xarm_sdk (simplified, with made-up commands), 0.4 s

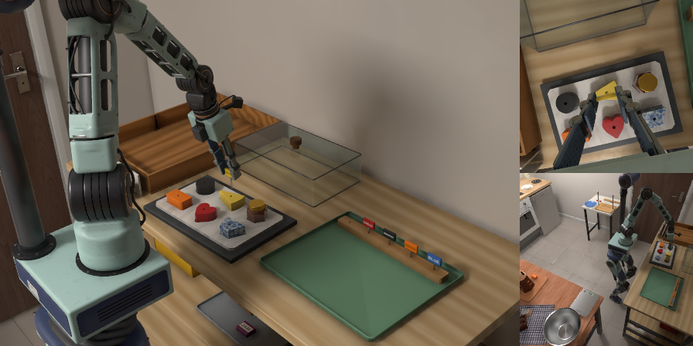R 452 162 132, 27 0 -96, 6 -100 2, 35. Base. Camera -410 -1037 947, 55 68 -49, 76 -65 -5
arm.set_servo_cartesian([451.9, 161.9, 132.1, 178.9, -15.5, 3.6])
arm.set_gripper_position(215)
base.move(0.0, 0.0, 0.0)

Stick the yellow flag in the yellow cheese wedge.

arm.set_servo_cartesian([450.6, 163.0, 121.9, 179.1, -15.5, 3.5])
arm.set_gripper_position(182)
base.move(-0.1, 0.2, 0.0)
